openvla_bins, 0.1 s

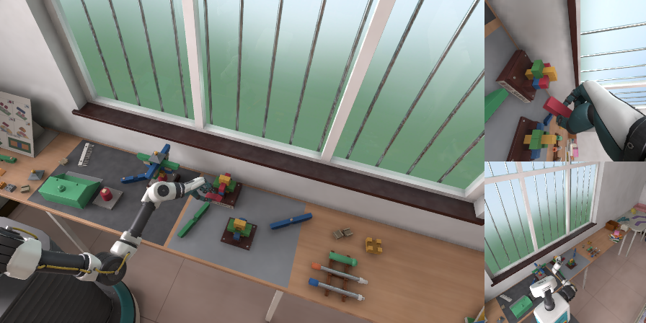R -129 143 1261, 69 59 43, 48 -81 35, 9, tips 16 31 124, 15 64 125, 6 45 62, -10 43 56, -22 42 51. Base. Camera 1228, 4 -64 -77

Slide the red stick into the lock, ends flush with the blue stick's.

138 143 121 120 132 131 0 128 128 128 128 128 128 128 128 128 128 128 128 128 128 128 128 128 128
